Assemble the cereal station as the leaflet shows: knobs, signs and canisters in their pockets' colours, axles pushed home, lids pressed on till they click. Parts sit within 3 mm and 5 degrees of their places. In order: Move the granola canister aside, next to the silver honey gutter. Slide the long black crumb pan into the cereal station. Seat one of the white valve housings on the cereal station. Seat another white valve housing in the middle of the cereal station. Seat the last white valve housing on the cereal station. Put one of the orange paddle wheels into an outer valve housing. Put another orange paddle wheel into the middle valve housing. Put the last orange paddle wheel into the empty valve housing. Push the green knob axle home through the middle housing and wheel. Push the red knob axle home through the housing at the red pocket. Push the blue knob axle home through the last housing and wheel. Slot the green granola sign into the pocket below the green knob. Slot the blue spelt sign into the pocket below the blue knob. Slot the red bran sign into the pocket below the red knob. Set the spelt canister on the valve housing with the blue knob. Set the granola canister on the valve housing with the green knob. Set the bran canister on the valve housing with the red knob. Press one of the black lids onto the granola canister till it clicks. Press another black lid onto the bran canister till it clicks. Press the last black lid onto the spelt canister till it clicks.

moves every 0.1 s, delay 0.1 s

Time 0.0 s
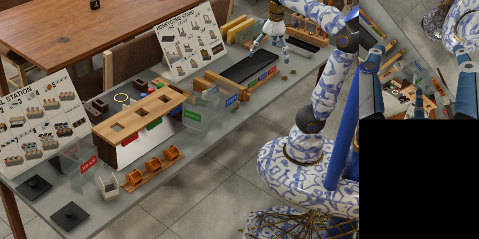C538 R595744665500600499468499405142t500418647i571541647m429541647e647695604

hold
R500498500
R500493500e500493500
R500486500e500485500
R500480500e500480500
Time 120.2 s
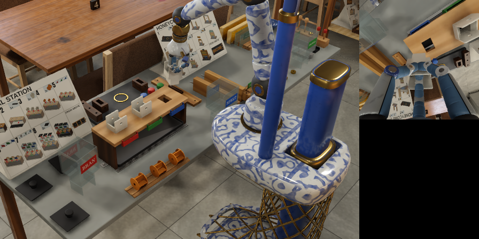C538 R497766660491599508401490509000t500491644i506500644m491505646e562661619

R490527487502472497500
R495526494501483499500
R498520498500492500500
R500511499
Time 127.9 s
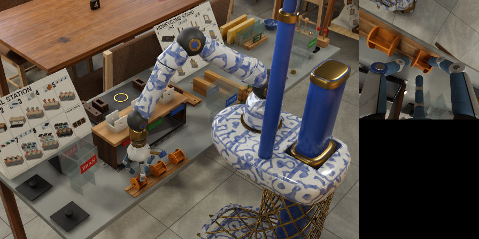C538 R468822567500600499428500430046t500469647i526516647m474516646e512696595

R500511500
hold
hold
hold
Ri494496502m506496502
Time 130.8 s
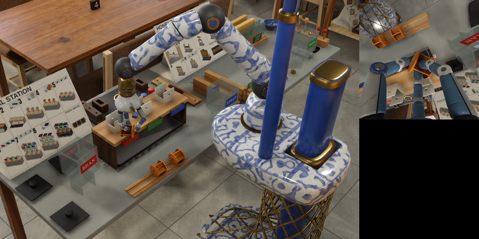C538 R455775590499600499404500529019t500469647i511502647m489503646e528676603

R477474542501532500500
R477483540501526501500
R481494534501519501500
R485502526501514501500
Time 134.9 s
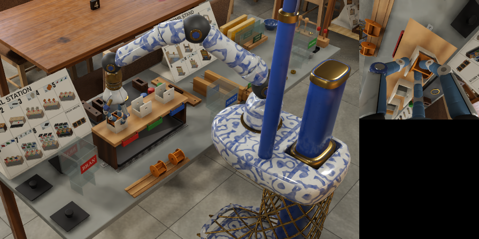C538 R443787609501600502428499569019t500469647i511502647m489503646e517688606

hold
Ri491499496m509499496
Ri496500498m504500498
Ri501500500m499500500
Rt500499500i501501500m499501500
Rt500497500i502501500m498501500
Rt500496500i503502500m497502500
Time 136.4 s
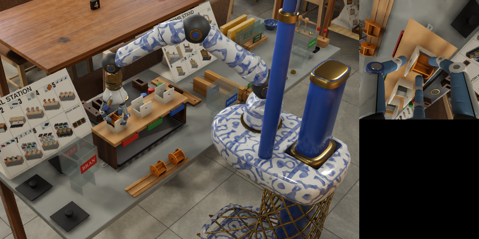C538 R443787609501600502428499569049t500464647i527515646m473515646e517688606

R500499500t500505500
R500491500t500503500
R500483499
R501481495500497500500
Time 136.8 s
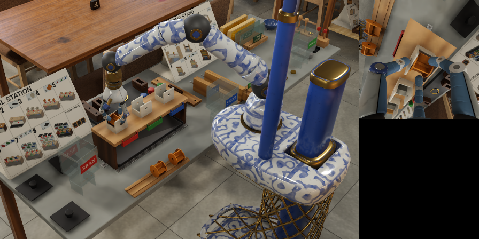C538 R443784609500600502428499569046t500469647i527515646m473515646e518687606

R503485490500494500500
R507493480500487500500
R512502471500479499500
R516510466499472499500
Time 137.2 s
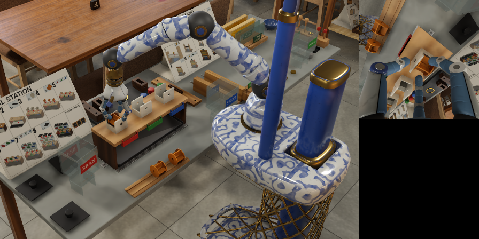C538 R446781601500600502416499554046t500469647i527515646m473515646e521684604

R519515464499467498500
R520518466499464498500
R519520468499463499500
R519521470499463499500
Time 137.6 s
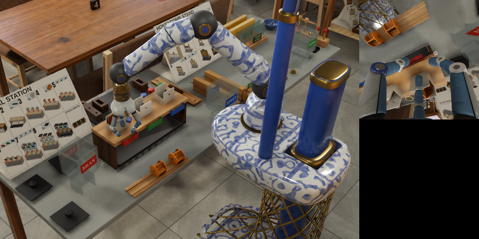C538 R455788587501600501400501505046t500469647i527515646m473515646e522682602

R520521471499464499500
R521522471499464500500
R521523470499465500500
R520522472499469500500e495506499
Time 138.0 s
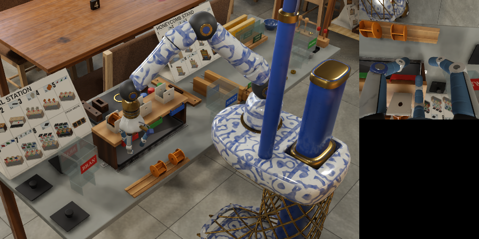C538 R464798574500600501412501453046t500469647i527515646m473515646e521683600

R517520476499476500500e494506498
R513516481499482500500
R509512486499488500500
R506507493
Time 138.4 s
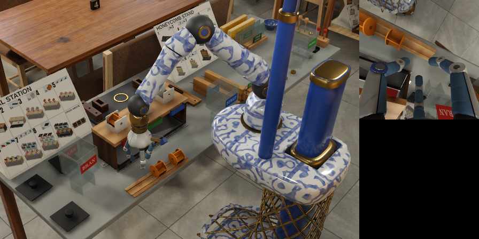C538 R470805566500600500428500430046t500469647i527515646m473515646e519685598

R502502498
R500500500500500500500
hold
hold
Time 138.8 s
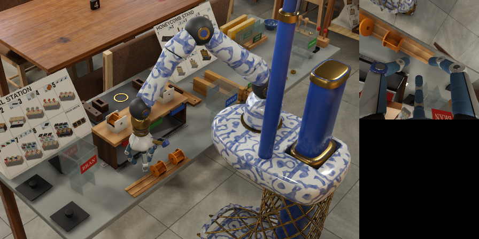C538 R471806565501600499429500429046t500469647i527515646m473515646e519686598

B500493499
B499479498
B497466497
B496459496
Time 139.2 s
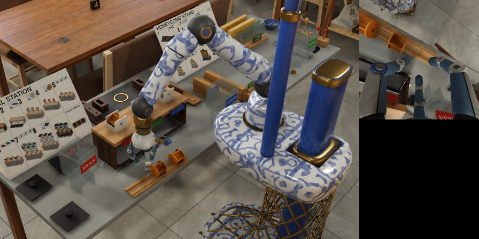C538 R476806572501600500429500430046t500469647i527515646m473515646e525686604

B497458496
B498464497
B498476498
hold
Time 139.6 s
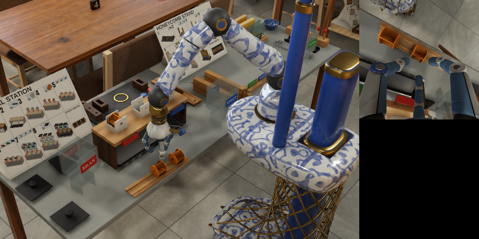C538 R487806583500600499428500430046t500469647i527515646m473515646e535686615

hold
R499500500
hold
hold
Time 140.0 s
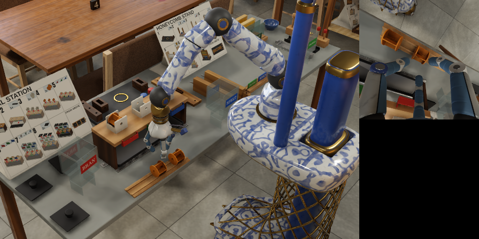C538 R487806583500600499428500430046t500469647i527515646m473515646e536686615

hold
R501503500
R503505500
R502508500500501500500
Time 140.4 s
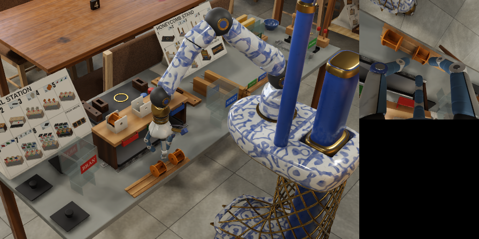C538 R488807583501600499428500430046t500469647i527515646m473515646e536686615

R501510500501502501500
R500507500500502501500
R500502500500501500500
hold
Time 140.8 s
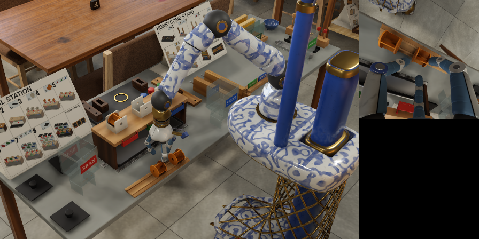C538 R488810583500600500427500432046t500469647i527515646m473515646e535687614

hold
hold
hold
R501500500
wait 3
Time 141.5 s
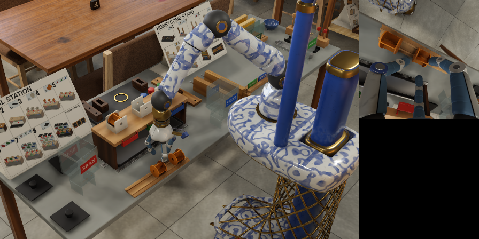C538 R488810583500600500427500432046t500469647i527515646m473515646e535687614

R498509502
R496519503500499500500
R495526503500498500500
R496527502
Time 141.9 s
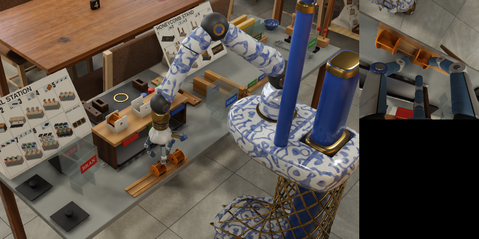C538 R486816584500600500428500431046t500469647i527515646m473515646e531692613

R498524502
R500519501
R501510500
hold
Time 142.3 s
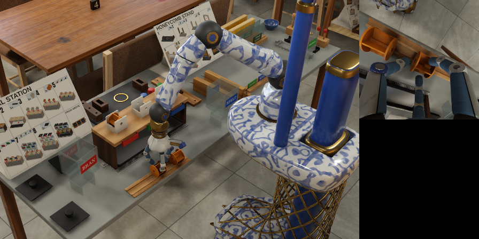C538 R486825584500600500428500431046t500469647i527515646m473515646e528697612

hold
hold
Ri494497502m506497502
hold
Ri494497501m506497501
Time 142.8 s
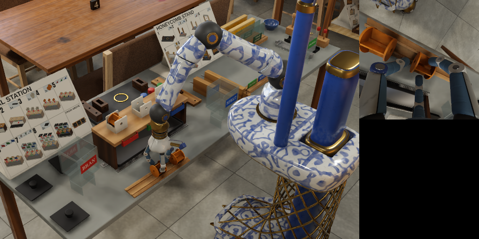C538 R486825584500600500428500431041t500469647i524514648m476513648e528697612

Ri491495499m509495499
Ri490494498m510495498
Ri491494498m510495498
R500500500i490494497m510494497
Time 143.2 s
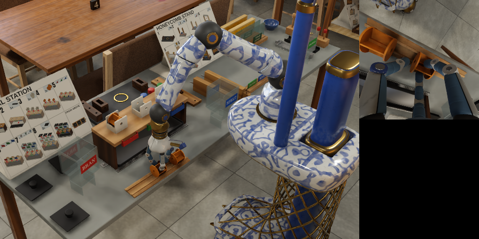C538 R486825584500600500428500431026t500469647i514508647m486508647e528697612

Ri490494497m509494497
Ri490495497m509494497
Ri490495496m510495496
Ri489495495m511495495
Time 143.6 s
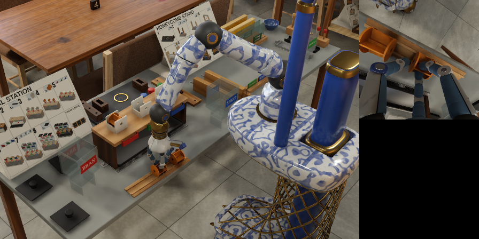C538 R486825584500600500428500431015t500469647i508503645m493502645e528697612

Ri486496493m513496493
R500498500i484498491m515498492
R500489500i483500491m517500491
R500477501500501500500i482502491m518502491
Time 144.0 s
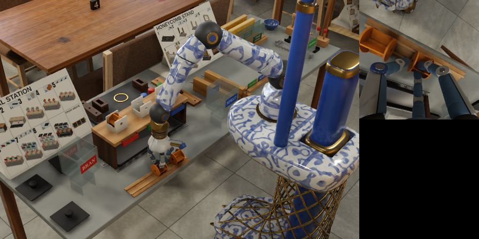C538 R486823584500600500428500431014t500469647i507501645m493501645e528696612

R500463504500507500500
R499453508500516500500
R497447518500525500500
R496446528500532500500
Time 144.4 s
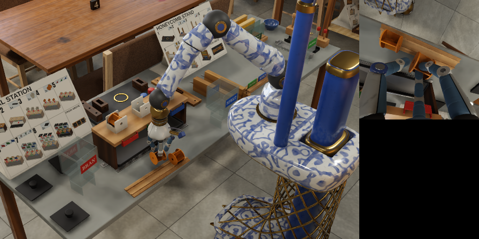C538 R485805588499600500415500447015t500469647i507504646m494504645e537684615

R494447534499537500500
R493451537499539499500
R491454539500540499500
R489456541500540500500
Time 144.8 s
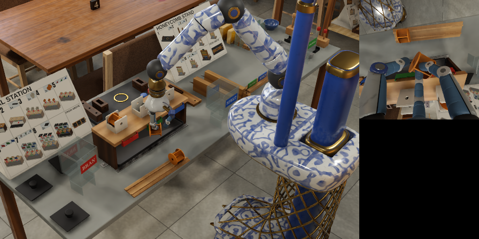C538 R482783603500600500400500501015t500469647i507504646m494504645e548674620

R487460544500540501500
R485464547501538501500
R483474546501533500500
R482484543501527500500
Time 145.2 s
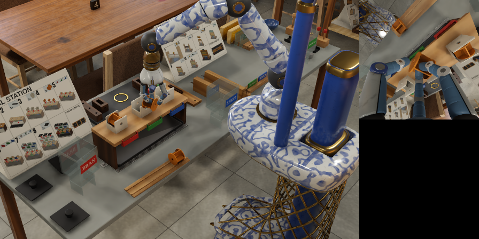C538 R475768622499600500415499553015t500469647i507504646m494504645e550672624

R484496536501519500500
R487503528501513501500
R491509517500508501500
R495512508
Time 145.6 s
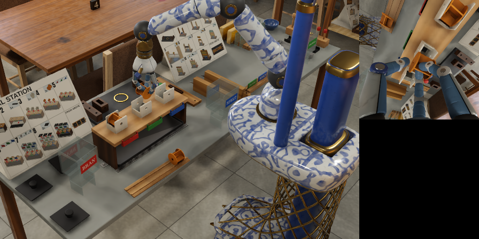C538 R469769634499600501429499570015t500469647i507504646m494504645e546676627

R498509503
hold
R501500500
hold
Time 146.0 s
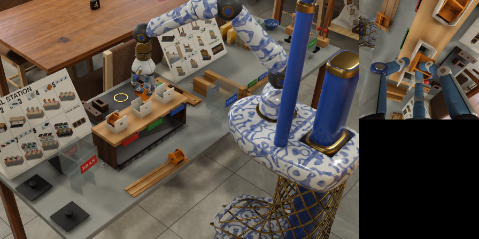C538 R469771635499600501429498570015t500469647i507504646m494504645e545677627

hold
R496500499499498500500
R493500499497496500500
R494500500
R498500500499498500500
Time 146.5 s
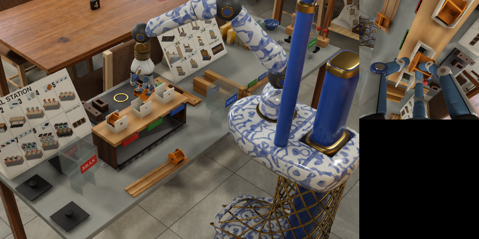C538 R467771634499600499427500568015t500469647i507504646m494504645e543679628

hold
hold
hold
R500501500
R500502500
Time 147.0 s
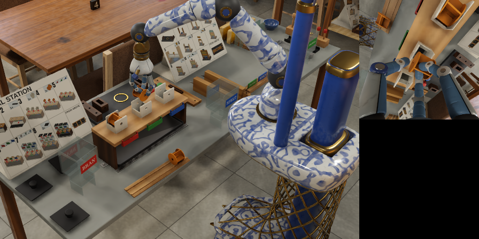C538 R467772634499600498426500567015t500469647i507504646m494504645e543679628

R500503500499500500500
R500503499
R500504499
R500505500
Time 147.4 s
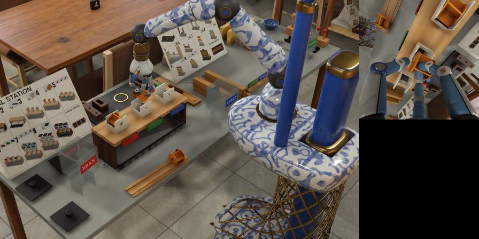C538 R466773634499600497426501567015t500469647i507504646m494504645e543679629

R500506500
R501505500
R500505500
R500505500
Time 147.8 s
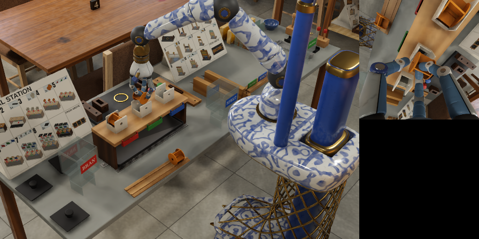C538 R467775634499600497426501567015t500469647i507504646m494504645e542680629

R500505500
R500505500
R500505500
R500505500
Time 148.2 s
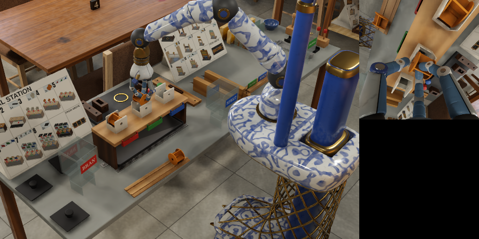C538 R467778634499600497426501567015t500469647i507504646m494504645e541681629

R500505500
R501505500
R501506500
R500506500
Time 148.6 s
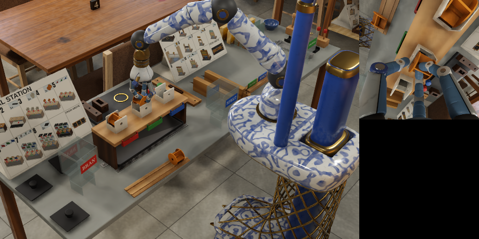C538 R467780634499600497426501567015t500469647i507504646m494504645e540681629

R500505500
R500505500
R500505501
R500505501
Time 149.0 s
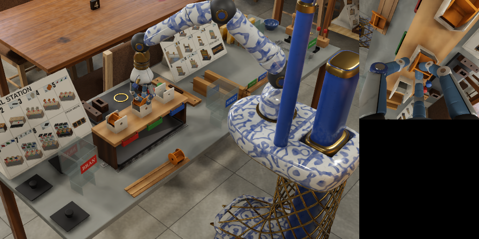C538 R467783634499600497426501567015t500469647i507504646m494504645e539682629

R500505500
R500505500
R500505500
R500505500
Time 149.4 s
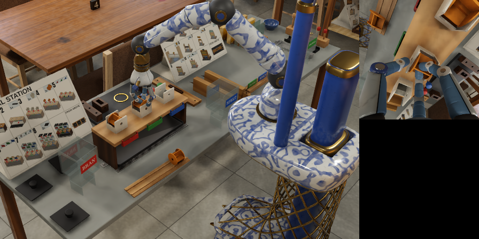C538 R466785634499600497426501567015t500469647i507504646m494504645e539683629

R500505500
R500505500
R501503500
hold
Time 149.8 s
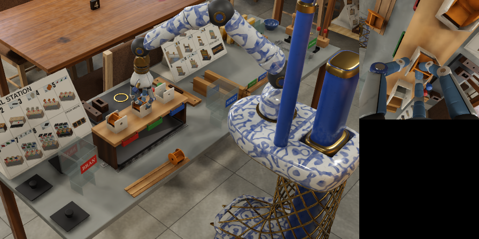C538 R466787634499600497426501567015t500469647i507504646m493504645e538684630

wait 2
R500500500i498499499m502499499
Ri499500500m501500500
Rt500499500i501501500m499500500
Rt500498500i501501500m499501500
Rt500497500i501502499m499502499
Rt500496500i502502500m498502500
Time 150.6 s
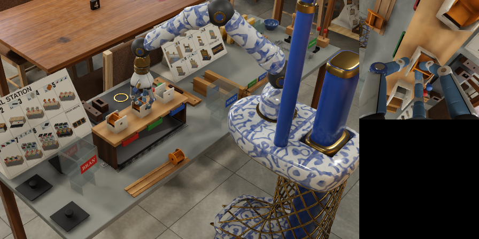C538 R467787634499600497426501567018t500468647i509504646m491504646e538684630

Rt500492500i512508500m488508500
Ri517510501m482511501
Rt500497500
Rt500502500
